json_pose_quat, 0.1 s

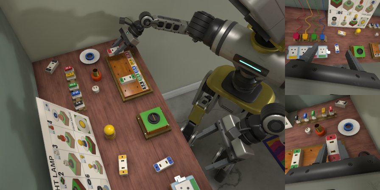R 161 -583 89, 69 -37 -62, -47 -88 0, 31. L 431 34 294, 49 -44 -75, -67 -74 0, 83. Base. Camera 740 50 966, -43 -34 -83, -62 78 0
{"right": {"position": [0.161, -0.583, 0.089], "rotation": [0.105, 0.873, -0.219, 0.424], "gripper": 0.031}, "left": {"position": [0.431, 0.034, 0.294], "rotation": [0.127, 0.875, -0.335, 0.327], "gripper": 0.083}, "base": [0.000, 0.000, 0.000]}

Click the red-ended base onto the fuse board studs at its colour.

{"right": {"position": [0.158, -0.585, 0.071], "rotation": [0.111, 0.869, -0.227, 0.425], "gripper": 0.021}}
